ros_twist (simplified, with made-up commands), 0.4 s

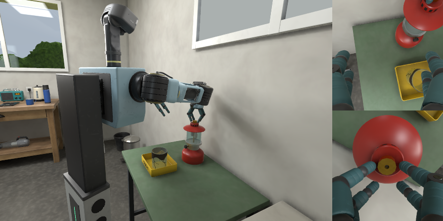R 594 -93 287, -1 0 -100, -17 99 0, 34, tips 19 -25 131, 19 25 131, -19 22 131, -19 -22 131. L 491 108 330, 45 -31 -84, -56 -83 0, 112, tips 18 66 131, 19 -66 131, -19 -67 131, -19 66 131. Base. Camera -348 -670 600, 72 65 -23, 67 -74 2

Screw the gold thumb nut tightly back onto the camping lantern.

right_twist: {linear: {x: -0.030, y: 0.025, z: 0.002}, angular: {x: 0.01, y: -0.01, z: 2.22}}
right_gripper: {position: 0.035}
right_thumb: {thumb_x: 0.000, thumb_y: 0.000, thumb_z: 0.000}
right_index: {index_x: 0.000, index_y: 0.000, index_z: 0.000}
right_middle: {middle_x: 0.000, middle_y: 0.000, middle_z: 0.000}
right_ring: {ring_x: 0.000, ring_y: -0.004, ring_z: 0.003}
left_twist: {linear: {x: 0.000, y: 0.000, z: 0.000}, angular: {x: 0.00, y: 0.00, z: 0.00}}
left_gripper: {position: 0.112}
left_thumb: {thumb_x: 0.000, thumb_y: 0.000, thumb_z: 0.000}
left_index: {index_x: 0.000, index_y: 0.000, index_z: 0.000}
left_middle: {middle_x: 0.000, middle_y: 0.000, middle_z: 0.000}
left_ring: {ring_x: 0.000, ring_y: 0.000, ring_z: 0.000}
cmd_vel: {linear: {x: 0.000, y: 0.000}, angular: {z: 0.000}}
